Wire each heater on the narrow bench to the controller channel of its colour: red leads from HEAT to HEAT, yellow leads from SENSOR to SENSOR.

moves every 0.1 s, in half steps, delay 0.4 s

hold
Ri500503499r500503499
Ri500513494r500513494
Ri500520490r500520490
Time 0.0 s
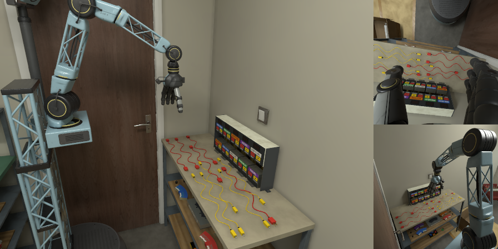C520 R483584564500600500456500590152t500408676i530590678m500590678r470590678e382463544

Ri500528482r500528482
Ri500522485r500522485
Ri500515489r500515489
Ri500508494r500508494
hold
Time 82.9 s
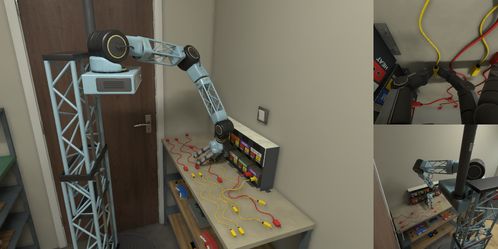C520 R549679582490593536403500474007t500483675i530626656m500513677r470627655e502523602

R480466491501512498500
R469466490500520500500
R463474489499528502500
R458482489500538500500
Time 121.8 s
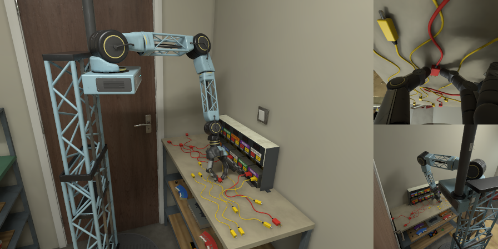C520 R549679531515593466591501541021t500476676i530623658m500519678r470623658e516507588

Ri500493505m500465481r500491507
Rt500525489i500495504m500465481r500492506
Ri500495503r500492505
R500504500i500494504r500492505
Rr500492505
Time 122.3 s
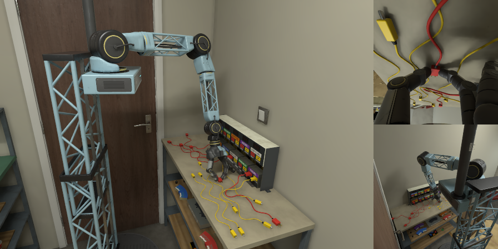C520 R549679531515593466591501541016t500477675i530616665m500516677r470619662e516507588

Ri500494504r500492505
R500506500r500492505
hold
Ri500497502m500465482
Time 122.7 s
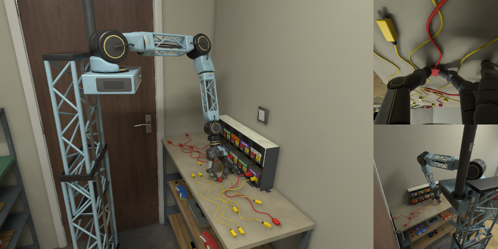C520 R549679531515593466591500541015t500478675i530609669m500516677r470608670e516507588

hold
Ri500513490r500512493
Ri500514489r500515491
Ri500514489r500514491
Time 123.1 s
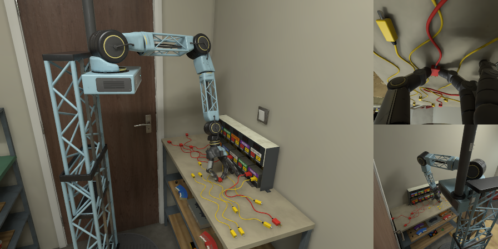C520 R549679531515593466591500541015t500478675i530607671m500516677r470599675e516507588

Rt500522491i500509492r500510493
Ri500503498
Rr500506496
Rr500505495
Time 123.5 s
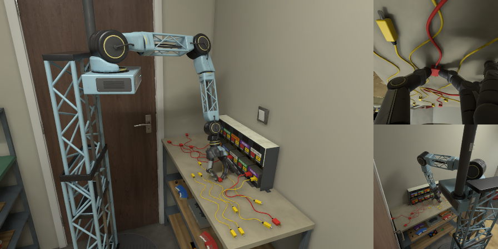C520 R549679531515593466591500541015t500478675i530619661m500516677r470613667e516507588

hold
hold
hold
R500498500
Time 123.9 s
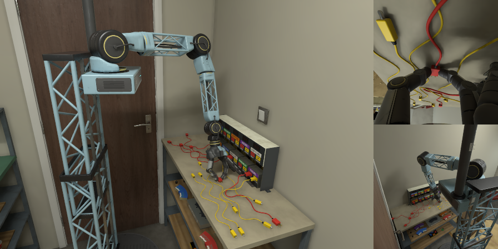C520 R549679531515593466591501541015t500478675i530623659m500516677r470617664e515507588

R498488499501498498500
R498478499501494498500
R497472501500488500500
R498470504500480500500
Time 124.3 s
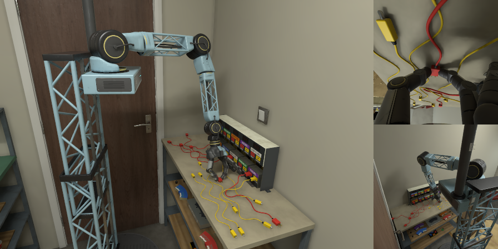C520 R549679531515593466591500541015t500478675i530622659m500516677r470620660e515507588

R499472506500472500500
R498474512500462500500
R498478517498456499500
R501484519498452499500
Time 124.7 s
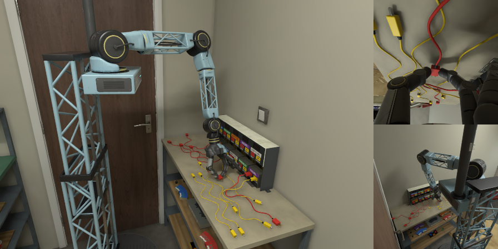C520 R549674531519593468587500550015t500477675i530622659m500516677r470620660e515501588

R506488523500452500500
R511490522500452500500
R514492521500452500500
R515494519500450500500
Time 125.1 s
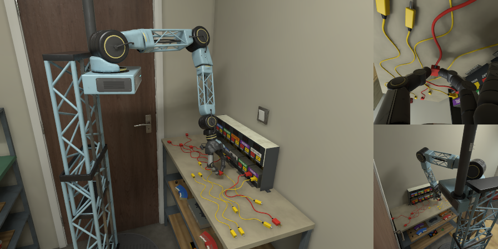C520 R549669535528593475567500574015t500477675i530622659m500516677r470620660e513497590

R517494518500450500500
R521496516502452501500
R522496514502452501500
R523496512500452500500
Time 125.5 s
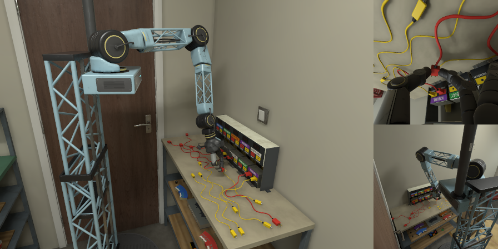C520 R552667540534593485539500592015t500477675i530622659m500516677r470620660e512496591

R523498512501452498500e506514494
R526500511501452498500
R526502511500454500500
R528504511502462501500
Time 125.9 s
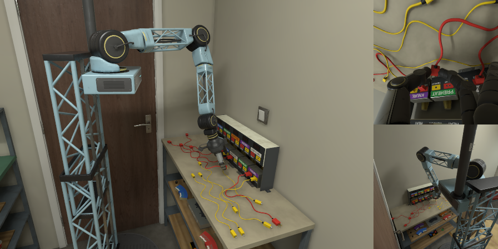C520 R556666543537593499503500600015t500477675i530622659m500516677r470620660e514496589

R526508507502472501500
R524506506500482500500
R520506509500490500500
R515504506
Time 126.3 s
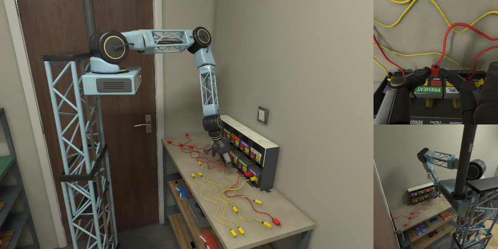C520 R562666547535593513466500594015t500477675i530622659m500516677r470620660e517499586

R508504502500498500500
R504502500
hold
hold
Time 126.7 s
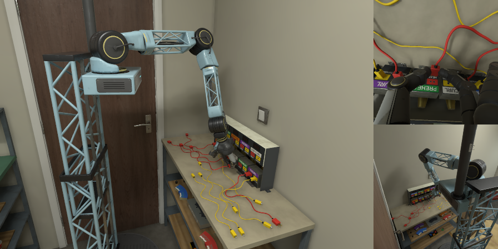C520 R566668549534593516457500590015t500477675i530622659m500516677r470620660e518501583

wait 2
R511500506
R521500511500502500500
R527500512
R525500509
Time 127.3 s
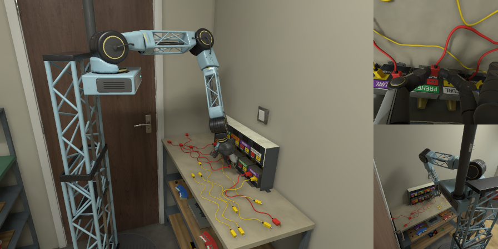C520 R567668549534593516456500590015t500477675i530622659m500516677r470620660e519501583

R523498508
R521500507
R521502507
R520502506
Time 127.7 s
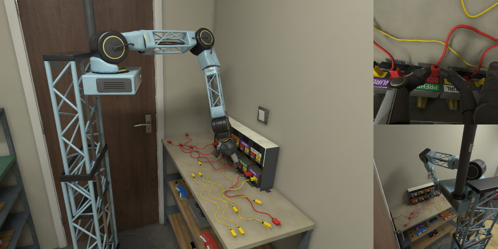C520 R572668551534593516457500590015t500477675i530622659m500516677r470620660e520500581

R523502508
R523504508
R523504508
R521504507
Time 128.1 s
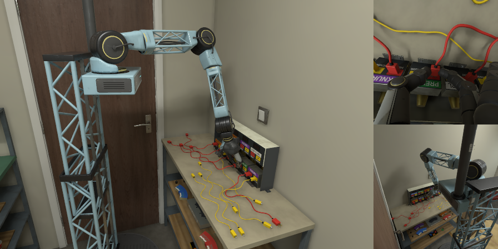C520 R576668552534593516457500590015t500477675i530622659m500516677r470620660e521500579

hold
Ri500503497r500504497
hold
Rr500504496
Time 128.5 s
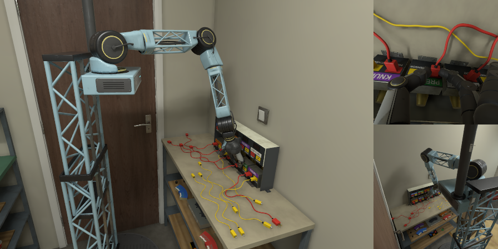C520 R578669553533593516457500590015t500478675i530622659m500516677r470620660e522500578

R519504508i500499501r500504496
R512504504r500503498
R505502503r500501500
R500502500
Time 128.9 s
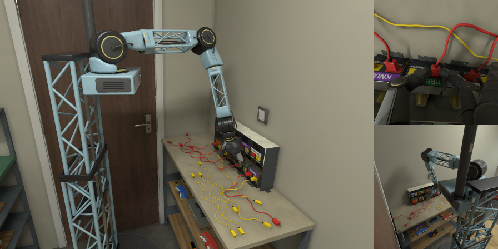C520 R578669553533593516457500590015t500478675i530624658m500517677r470623658e522500578

R494502499
R492502498
R492502498
hold
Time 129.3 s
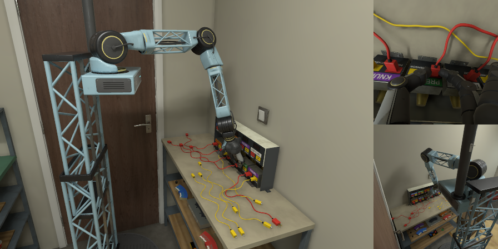C520 R578669553533593516457500590015t500478675i530623658m500516677r470627654e522500578

hold
Rt500493500i500503497m500507499r500501499
Rt500489500
Rt500487500
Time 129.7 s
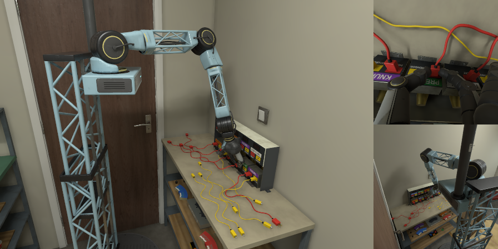C520 R577669553534593516457500590015t500478675i530623659m500516677r470626656e521500579

Rm500509500
Rt500499500m500504501r500501499
Rt500504501m500502502
Rt500506501m500499502
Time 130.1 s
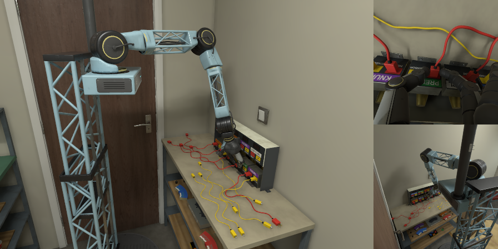C520 R576669553534593516457500590029t500470675i530625656m500521676r470626656e521500579

hold
hold
Rt500501500
hold
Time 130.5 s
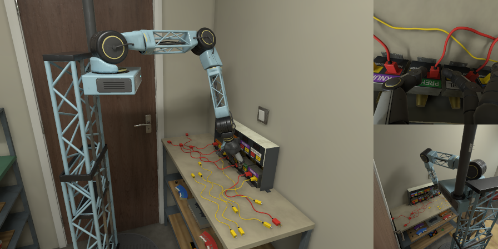C520 R576669552534593516457500590034t500469676i530626656m500526678r470626656e521500579

hold
R493490496t500504500i500499501m500497500r500499501
R483482493t500503499m500496499
R473474490500496500500t500511496i500494505m500484494r500496503
R467472489500488500500t500502500i500499501m500499500r500499500
R463474489500480500500t500504499i500499501m500495499r500499500
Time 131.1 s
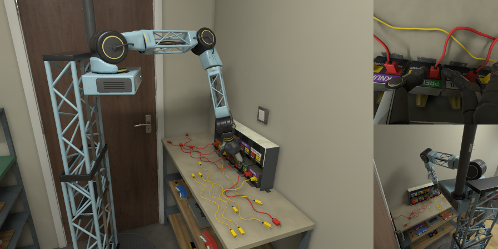C520 R576669552534593516457500590030t500471676i530626656m500525678r470626656e521500579

R459478487500472500500t500511497i500495504m500485495r500495504
R459482487500462500500t500498501i500501499m500503501r500502499e496502507
R458486489502456501500t500497502m500508503e495510509
R457490486502454501500e497514505
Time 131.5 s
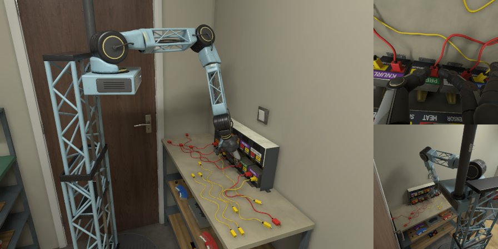C520 R571664551533593517453500588014t500478674i530622659m500515675r470622659e520496581

R457492486500452500500t500497501e502512501
R456490488500452500500e503508499
R456494488500452500500e498518504
R455500487499452502500
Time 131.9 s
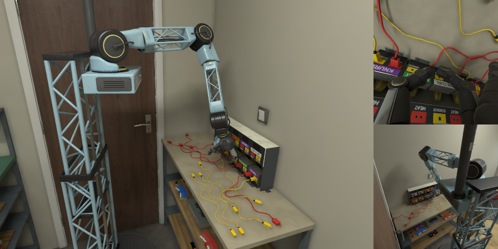C520 R561659548526593527428500570016t500478675i530623658m500518677r470625657e518497584

R458496489499452502500
R457496491502452501500
R456500488502452501500
R456502488500452500500
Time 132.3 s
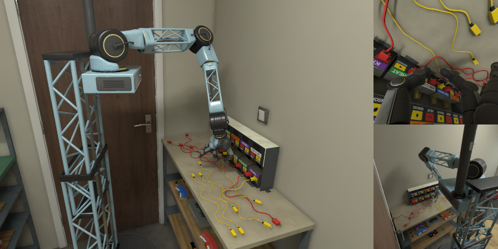C520 R552658546517593534410501544021t500477676i530624657m500521678r470625657e518499584

R457504491500452500500e489528517
R457506491499454502500e488528519
R457510491499454502500e487530516
R460514490500452500500e483536518
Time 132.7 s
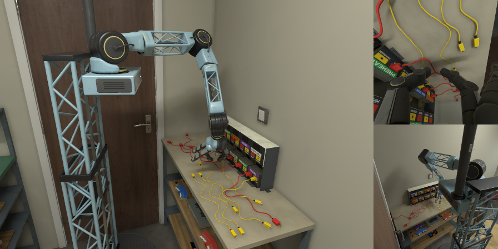C520 R541657543502593538400500504022t500476676i530624657m500521678r470625657e517504586

R462518491502454501500
R464528495499462502500
R472534494500472500500
R482530495500482500500
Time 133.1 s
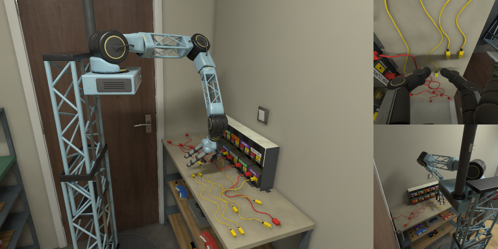C520 R532659541489593535405500469022t500476676i530624657m500521678r470625657e513511591

R490526497500490500500
R496518500
R498512499
R500506500500500500500
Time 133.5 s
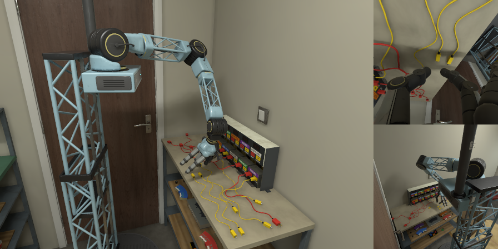C520 R525664540480593532416500446022t500476676i530624657m500521678r470625657e511517592

R500504500
hold
hold
hold
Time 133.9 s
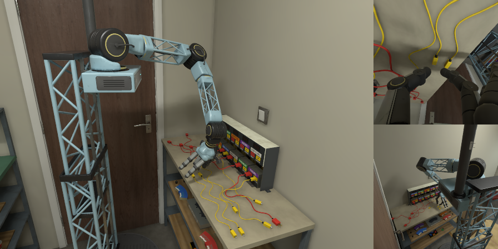C520 R524669539479593531418500442022t500476676i530624657m500521678r470625657e511521592

R499514502
R498530504
R499536502
R502534501
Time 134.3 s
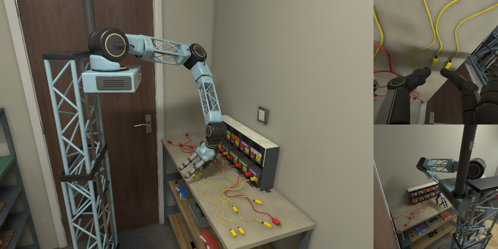C520 R524669539478593531418500442022t500476676i530624657m500521678r470625657e511521592

R501528498
R500520500500498500500
R498512499
R500508500
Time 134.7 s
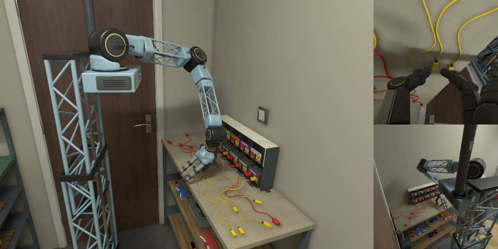C520 R524676540478593531418500442022t500476676i530624657m500521678r470625657e511526590

hold
hold
Rt500501501m500498500
Rt500504501m500495500
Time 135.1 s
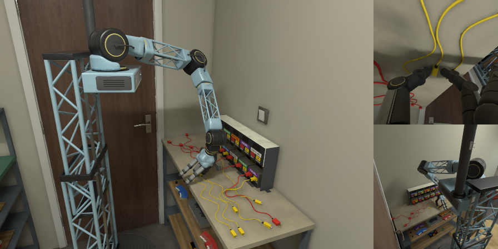C520 R524679540478593531419500441021t500477675i530624657m500521678r470625657e511529590

hold
Rt500505500m500495500
Rt500506500m500496500
Rt500510496i500498502m500486494r500498502
Rt500519491i500493506m500472486r500495505
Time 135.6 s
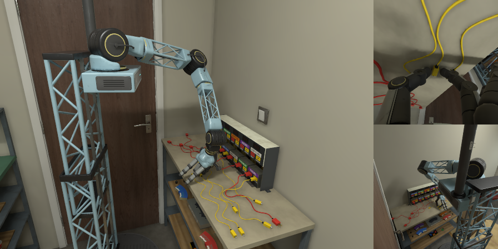C520 R524679540478593531419501441016t500478676i530624657m500518678r470625657e511528589

Rt500525487m500464479r500491508
R498504499t500524488i500492506r500491507
Rt500524488i500492506m500465480r500492506
Ri500492506r500492506
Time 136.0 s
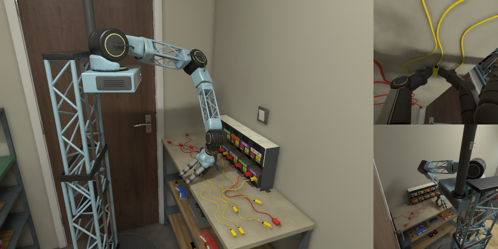C520 R524679540479593531419501441009t500482675i530622659m500514677r470623658e511528589

R498504499i500492505r500492505
Ri500492505r500492505
Ri500492505r500494504
Ri500492505r500493504
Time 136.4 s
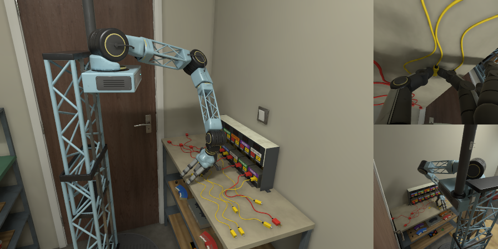C520 R524679540478593531419501441007t500483675i530613666m500513677r470613666e511529589

hold
Ri500492505r500497502
R499506502i500507495r500510493
Ri500514490r500515490
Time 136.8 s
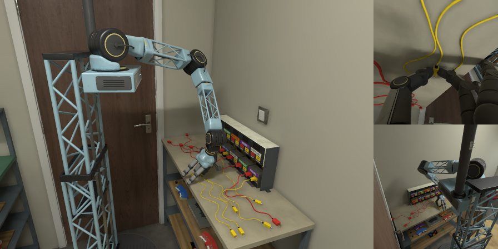C520 R524679540478593531419501441007t500483675i530607670m500513677r470606671e511529589

Ri500514490m500464480r500514490
Rt500519491i500514489r500514489
Ri500511491r500512490
Ri500506494
Ri500502498
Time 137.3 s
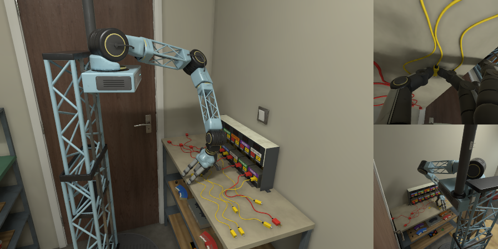C520 R524679540478593531419500441007t500483674i530614665m500514677r470612667e511529590

Rr500502498
hold
hold
R499498502
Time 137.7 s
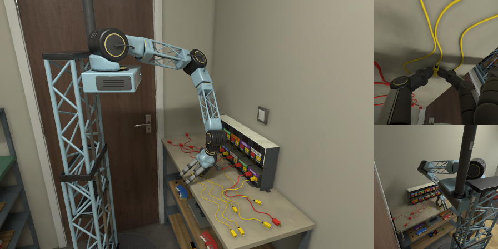C520 R524679540478593531419501441007t500483675i530626656m500513677r470624657e511529589

R502488501
R506472501501506503500
R511460497503512504500
R516456495505520503500e521466482
R522458493509526505500e526470473
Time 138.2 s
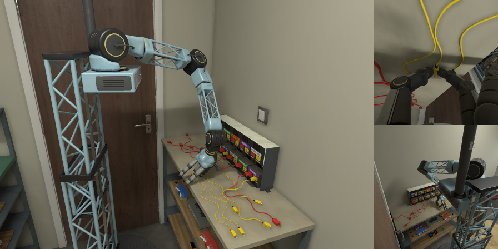C520 R524679540478593531419501442007t500482675i530623659m500513677r470626655e511528590

R526464493511534506500e538468454
R532466492513542505500e544464442
R533470488514546503500e541472440
R534474491514548503500
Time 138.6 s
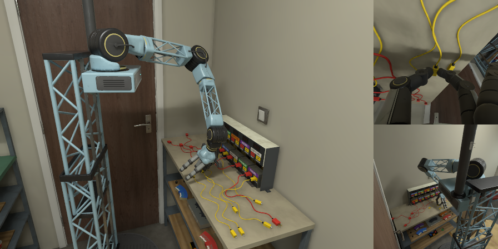C520 R527670540480591536413500451007t500482675i530623659m500512677r470626655e515521586

R536480492512550502500
R539484491509550500500
R540486489505550498500
R539490491503550499500
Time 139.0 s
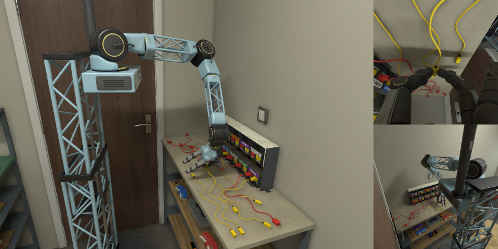C520 R533664538489587547403500477007t500482675i530623659m500512677r470626655e522515577

R542494493500550500500
R542500493497550501500
R543504496495550502500e499476502
R542506497494548503500e494480511
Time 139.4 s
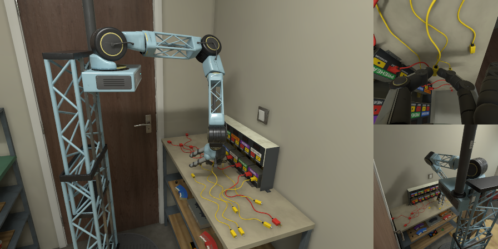C520 R543660536511584554402500519007t500482675i530623659m500512677r470626655e529507565

R541510499490548506500
R545512501489548508500
R544514503490548511500
R543518505490544511500
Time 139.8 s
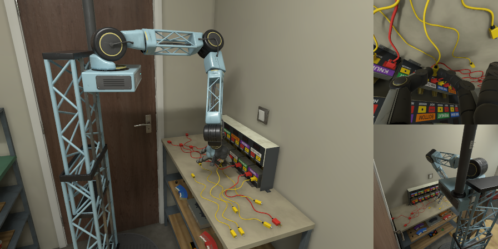C520 R553660535528585544416499554007t500482675i530623659m500512677r470626655e530502564

R543520505491536509500
R541520508494528508500
R535514507496518507500
R524510506498510504500
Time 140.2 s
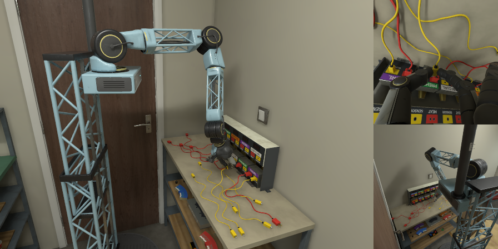C520 R561663535535589529437499578007t500482675i530623659m500512677r470626655e528498566

R513506505
R507504504
hold
hold
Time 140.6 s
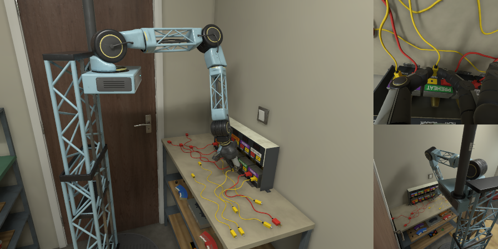C520 R570667536534593517456499590007t500482675i530623659m500512677r470626655e529497565

R500500500
hold
hold
hold
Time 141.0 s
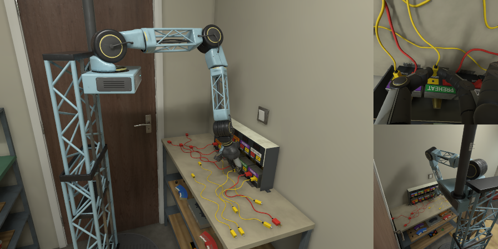C520 R572668537534593516457500590007t500482675i530623659m500512677r470626655e529497565

R511500506
R521500511500502500500
R527500512
R527500510
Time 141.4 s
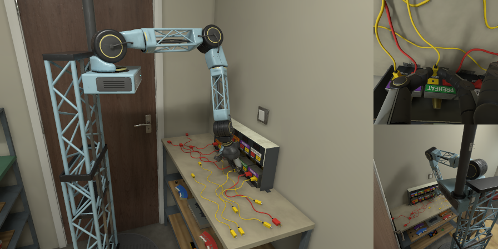C520 R572668537534593516457500590007t500482675i530623659m500512677r470626655e529497565

R523498508
R518498505
R517500507
R517502507
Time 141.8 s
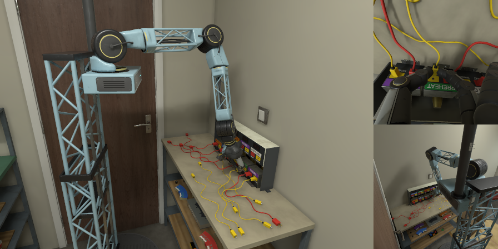C520 R577668539534593516458500591007t500482675i530623659m500512677r470626655e530497564

R517502507
R519502508500500500500
R520502509
R519504508
